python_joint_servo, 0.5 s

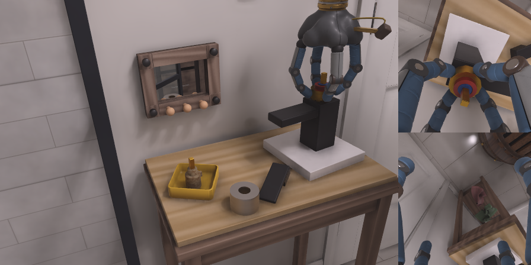R joints 51 45 -106 115 43 -97 -23, 496 -89 167, 0 0 -100, 0 100 0, 195, tips 0 -110 179, 109 0 179, 0 109 179, -109 0 179. L joints -57 54 96 99 -53 -90 -73, 640 221 188, 1 0 -100, -87 49 -1, 46, tips 0 32 178, 31 -3 178, -3 -33 178, -34 3 179. Torso joints 540. Base. Camera 112 815 485, 79 -39 -46, -48 -88 -7
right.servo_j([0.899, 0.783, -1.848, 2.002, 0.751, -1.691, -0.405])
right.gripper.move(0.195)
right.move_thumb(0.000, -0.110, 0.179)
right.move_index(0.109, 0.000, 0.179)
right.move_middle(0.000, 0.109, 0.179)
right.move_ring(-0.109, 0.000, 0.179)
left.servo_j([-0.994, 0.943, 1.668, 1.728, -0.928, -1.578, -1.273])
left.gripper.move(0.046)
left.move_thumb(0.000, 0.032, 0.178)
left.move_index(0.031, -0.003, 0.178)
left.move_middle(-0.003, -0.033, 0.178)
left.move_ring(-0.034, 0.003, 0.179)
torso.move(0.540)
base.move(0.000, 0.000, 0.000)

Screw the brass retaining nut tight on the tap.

right.servo_j([0.900, 0.783, -1.849, 2.001, 0.751, -1.690, -0.405])
left.servo_j([-0.998, 0.841, 1.576, 1.726, -0.840, -1.661, -1.780])
left.gripper.move(0.030)
left.move_thumb(0.000, 0.017, 0.170)
left.move_index(0.008, 0.006, 0.166)
left.move_middle(0.002, -0.010, 0.166)
left.move_ring(-0.007, -0.006, 0.165)
